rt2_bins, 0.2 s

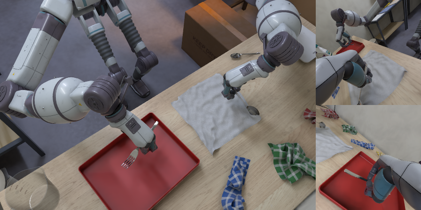R 750 -314 920, 0 0 -100, 98 21 0, 0, tips 24 46 133, 28 67 135, 9 55 83. L 769 81 916, 0 -1 -100, 29 96 -1, 0, tips 21 -52 153, 30 -64 155, 6 -62 153. Base. Camera 1067 -472 1790, -41 29 -87, 58 81 0

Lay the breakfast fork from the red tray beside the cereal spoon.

0 128 128 128 128 128 128 255 128 128 128 128 128 128 128 128 128 130 114 126 130 129 102 255 128 128 128 129 127 128 128 128 129 128 128 128
